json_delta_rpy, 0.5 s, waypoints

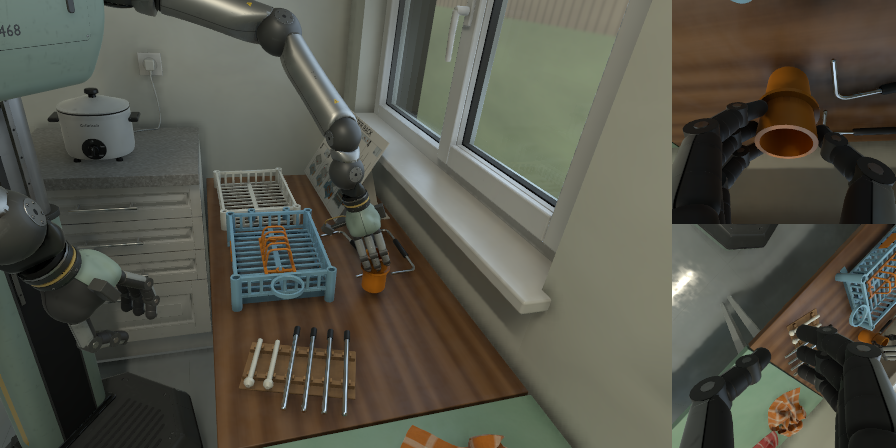R 421 -213 237, 10 46 -88, 1 88 47, 25, tips 0 -23 145, 23 21 146, 0 20 146, -23 21 146. L 678 298 108, 36 13 -92, -37 93 -1, 53, tips 0 38 145, 23 -25 147, 0 -32 147, -23 -25 147. Base. Camera 825 -588 689, -24 84 -49, 95 31 8

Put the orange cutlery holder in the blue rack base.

{"right": {"position": {"x": -0.3, "y": 0.0, "z": 0.2}, "grip": 0.21, "thumb": {"thumb_x": 0.0, "thumb_y": -1.2, "thumb_z": 0.2}, "index": {"index_x": 0.0, "index_y": 0.4, "index_z": 0.1}, "middle": {"middle_x": 0.0, "middle_y": 0.3, "middle_z": 0.1}, "ring": {"ring_x": 0.0, "ring_y": 0.3, "ring_z": 0.1}}, "left": {"position": {"x": -36.5, "y": -51.0, "z": 83.0}, "rotation": {"roll": 0.0, "pitch": 0.1, "yaw": -0.6}, "grip": 0.30, "thumb": {"thumb_x": 0.0, "thumb_y": -17.5, "thumb_z": -3.0}, "index": {"index_x": 0.0, "index_y": 9.1, "index_z": -2.1}, "middle": {"middle_x": 0.0, "middle_y": 9.4, "middle_z": -2.0}, "ring": {"ring_x": 0.0, "ring_y": 9.4, "ring_z": -2.8}}, "base": {"forward": -0.1, "left": 0.0, "turn_left": 0.0}}
